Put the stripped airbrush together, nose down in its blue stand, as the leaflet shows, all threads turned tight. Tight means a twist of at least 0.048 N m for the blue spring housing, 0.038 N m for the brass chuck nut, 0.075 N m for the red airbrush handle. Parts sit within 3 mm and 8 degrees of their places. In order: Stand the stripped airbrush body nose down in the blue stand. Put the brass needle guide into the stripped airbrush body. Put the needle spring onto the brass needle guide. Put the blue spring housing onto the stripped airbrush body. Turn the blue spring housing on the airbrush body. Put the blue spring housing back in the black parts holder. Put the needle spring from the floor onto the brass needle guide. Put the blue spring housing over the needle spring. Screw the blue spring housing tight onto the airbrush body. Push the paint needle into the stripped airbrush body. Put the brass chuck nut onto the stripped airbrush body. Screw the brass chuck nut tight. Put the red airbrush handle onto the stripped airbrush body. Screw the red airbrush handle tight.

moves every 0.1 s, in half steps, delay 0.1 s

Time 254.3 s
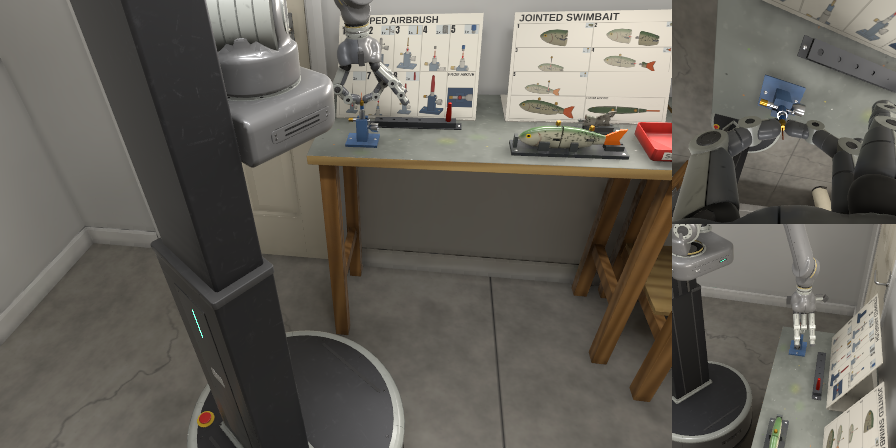C538 R506631554504600500600496498003t500484657i530616664m500511659r470610668e462481514

R498504498500602500500
R498504498498602500500e446536522
R498504498498602500500
R498504498500602500500
R498504498500602500500
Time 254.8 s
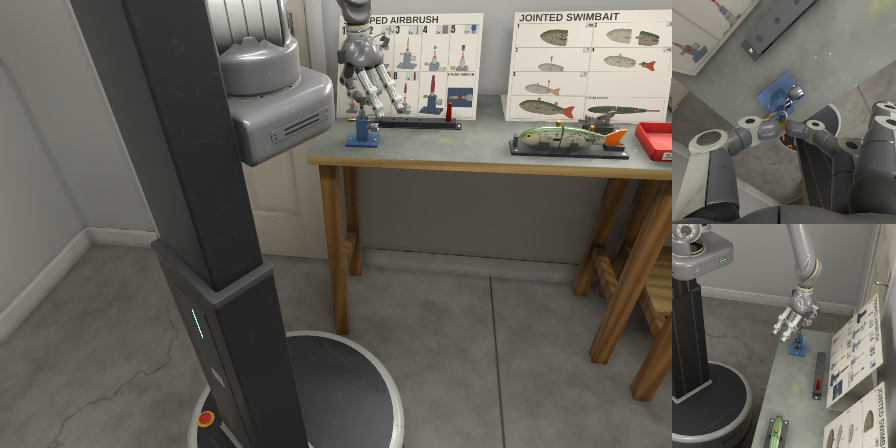C538 R506631553502600497552496415003t500484657i530616664m500511660r470610668e449489519

R498504498500602500500t500503499i500499501m500496497r500499501
R496504499500602500500
R496504499500602502500e459546514
R496504499500602502500
R498504500498602500500
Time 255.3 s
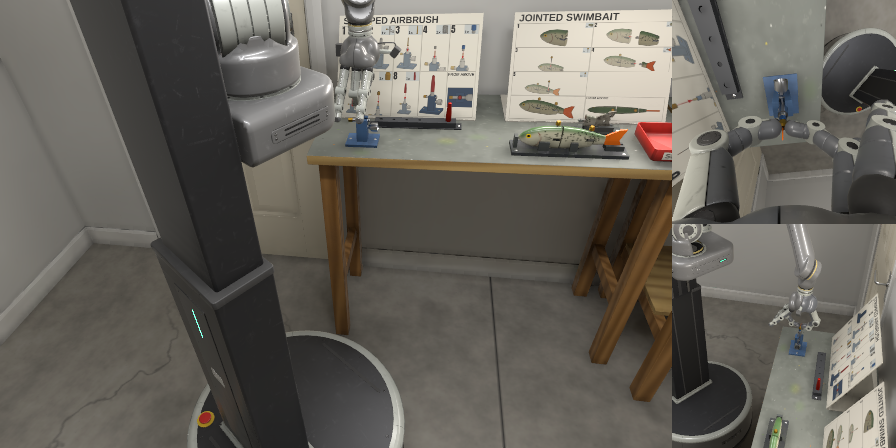C538 R506631553498600498457497410003t500485657i530616665m500511659r470610669e438499522

R498504498498602500500i500498501m500494498r500498501
R498504498500602500500
R498504500500594502500t500504499i500498502m500493497r500496502
R498504500500558502500t500505498i500493504r500495503
Ri500492505m500492496r500494503
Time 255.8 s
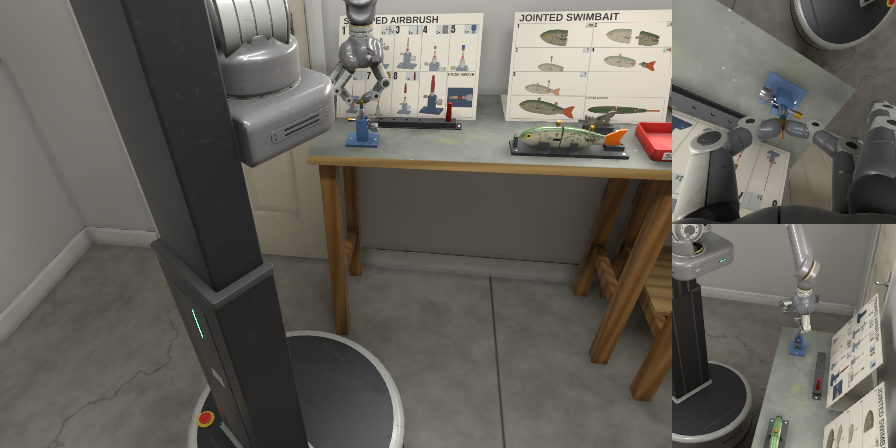C538 R506631554497600500402497480003t500485657i530613666m500511659r470606671e429510524

Rr500494503
Ri500493504r500495502
Rt500504499i500495503m500493497
Rt500501499i500501500m500498499r500501500
Rt500499500i500504498m500501500r500503499
